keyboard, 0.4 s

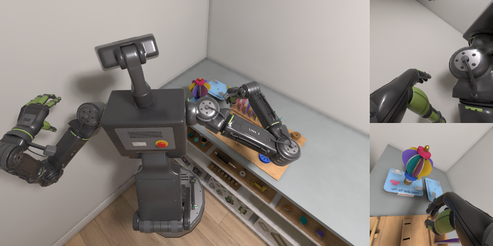R 222 758 721, -1 100 3, -25 -4 97, 13, tips 15 32 125, 24 61 126, 7 61 125, -10 41 66, -21 39 60. L -503 506 451, -14 71 69, -18 66 -73, 96, tips 15 12 123, 21 -106 124, 4 -106 125, -13 -107 122, -28 -104 102. Base. Camera 879, -3 79 62, 100 4 0

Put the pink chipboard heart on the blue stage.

R> d32 f14 s57 q16 l1
